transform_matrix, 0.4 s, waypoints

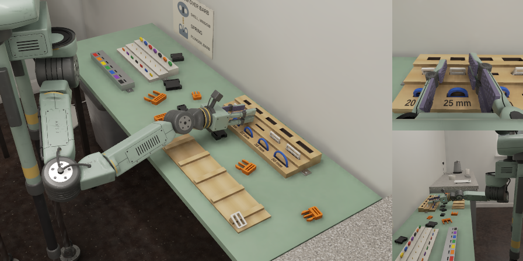R 770 -136 53, 93 29 -21, 30 -96 0, 41. Base. Camera 306 -1285 901, 21 77 -60, 97 -26 0
matrix: 0.196 0.296 0.935 0.770 0.065 -0.955 0.289 -0.136 0.978 0.004 -0.207 0.053; gripper: 0.041
base: 0.000 0.000 0.000

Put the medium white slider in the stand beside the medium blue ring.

matrix: 0.346 0.238 0.908 0.747 0.092 -0.971 0.219 -0.154 0.934 0.008 -0.358 0.075
